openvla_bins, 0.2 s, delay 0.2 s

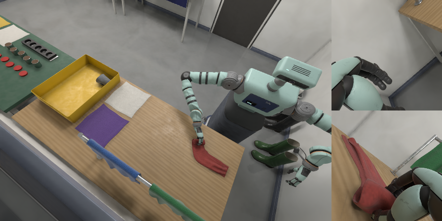R 233 225 1080, -4 86 51, 13 51 -85, 15, tips 13 25 105, 18 52 106, 3 52 106. L 695 375 863, -10 51 85, 46 -74 50, 40, tips 13 -13 104, 18 -66 105, 3 -66 105. Base. Camera 1832, 10 -52 -85

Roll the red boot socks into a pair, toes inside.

128 127 126 146 126 129 0 127 124 130 128 131 129 128 129 129 128 128 128 128 128 128 128 128 128 128 128 128 128 128 128 128 128 128 128
